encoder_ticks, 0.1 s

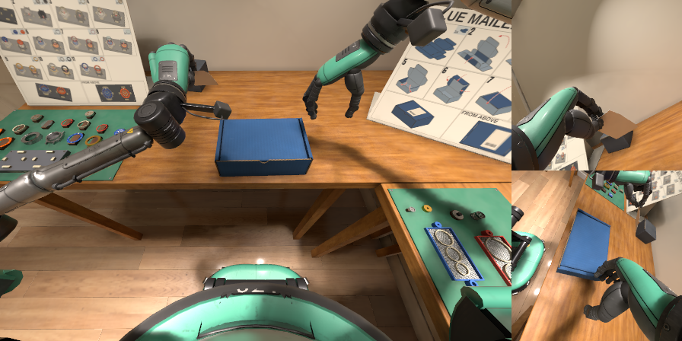R joints 106 58 -86 106 106 -78 -24, 468 -173 1021, -7 -22 -97, 30 92 -23, 60, tips 15 10 124, 21 84 125, 4 85 125, -13 85 122, -27 87 110. L joints 53 53 -57 129 -24 -70 79, 579 162 1059, 84 8 -54, -54 -4 -84, 0, tips 15 -41 123, 23 -51 125, 6 -52 124, -10 -43 56, -22 -42 50. Torso joints 233. Base. Head 0 48. Camera 137 0 1272, 56 0 -83, 0 -100 0
3252,2708,1074,3251,3255,1163,1777,60,15,10,124,21,84,125,4,85,125,-13,85,122,-27,87,110,2649,2656,1401,3512,1777,1254,2952,0,15,-41,123,23,-51,125,6,-52,124,-10,-43,56,-22,-42,50,233,0,0,2048,2049,2594

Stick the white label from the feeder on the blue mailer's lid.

3252,2708,1074,3250,3256,1162,1776,60,15,9,124,21,84,125,4,85,125,-13,85,122,-27,87,110,2646,2526,1330,3548,1670,1100,2896,0,16,-53,118,21,-44,121,6,-47,122,-11,-44,56,-21,-41,51,232,0,0,2048,2049,2594
